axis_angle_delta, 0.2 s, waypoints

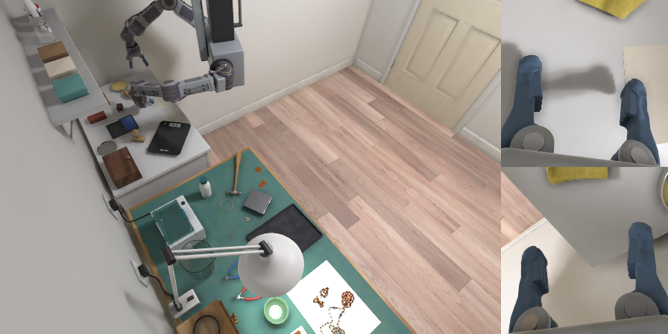R 462 -174 205, 0 0 -100, 100 0 0, 72. L 473 7 84, -2 -61 -79, -100 4 0, 70. Base. Camera 214 1382 1182, -15 -57 -81, -97 26 -1

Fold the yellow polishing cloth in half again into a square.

right position: -0.1 -0.4 -0.2
left position: 0.0 -0.6 0.2; rotation: 0.90 -0.07 -0.44 0.7; gripper: 6.2
